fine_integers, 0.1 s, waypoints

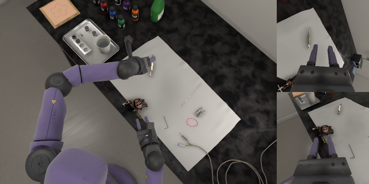R 382 108 86, 42 82 -40, 89 -46 0, 24. L 563 267 143, 76 6 -65, 52 -65 56, 28. Camera 222 -39 1034, 23 25 -94, 75 -67 1
38213,10770,8578,-19037,-11668,-12555,2431,56281,26748,14277,23493,11276,11217,2800

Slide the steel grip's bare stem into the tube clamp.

38334,11272,8022,-19187,-11571,-12571,2431,55125,26082,10666,25591,11334,9536,2800
